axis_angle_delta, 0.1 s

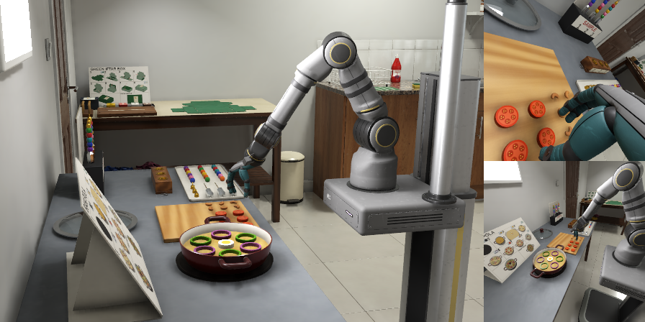R 423 -162 900, 0 1 -100, 54 -84 -1, 46, tips 13 10 105, 18 69 105, 3 69 105. Base. Camera 782 1509 1424, -21 -95 -24, -98 21 0

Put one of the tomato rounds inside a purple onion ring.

position: -0.3 -3.0 -3.7; rotation: -0.06 0.01 -1.00 9.2; gripper: 4.7; thumb: 0.0 0.0 0.0; index: 0.0 0.0 0.0; middle: 0.0 -0.1 0.0
base: 0.0 0.0 0.0
